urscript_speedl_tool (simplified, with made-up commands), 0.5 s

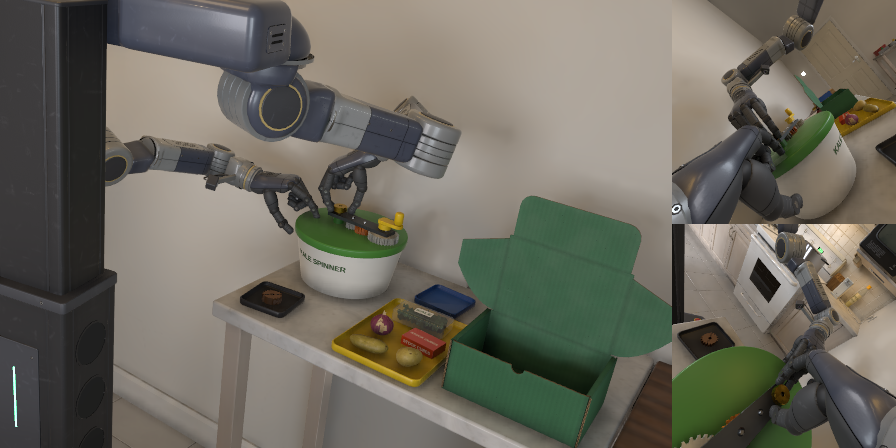R 79 538 1463, 0 100 0, -98 0 19, 28, tips 15 25 125, 24 68 126, 6 68 126, -10 40 66, -22 39 60. L 0 591 1486, 62 75 -24, -69 67 28, 39, tips 15 -10 124, 15 -84 126, 6 -44 74, -10 -40 66, -21 -39 59. Base. Camera 1518, 5 37 93, 99 -12 0

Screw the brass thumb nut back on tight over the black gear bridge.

right: speedl(in_tool([0.000, 0.002, -0.001, -0.01, 0.01, -0.52]), a=5)
right: rq_move(238)
right: set_thumb([0.001, 0.020, -0.005])
right: set_index([-0.002, -0.013, -0.003])
right: set_middle([0.000, -0.011, -0.004])
right: set_ring([0.000, 0.000, -0.004])
right: set_little([0.002, 0.002, -0.004])
left: speedl(in_tool([-0.001, 0.001, 0.000, 0.00, 0.00, 0.00]), a=5)
left: rq_move(190)
left: set_thumb([0.000, 0.000, 0.000])
left: set_index([0.002, 0.000, 0.000])
left: set_middle([0.000, 0.000, 0.000])
left: set_ring([0.000, 0.000, 0.000])
left: set_little([0.000, 0.000, 0.000])
set_base([0.000, 0.000, 0.000])
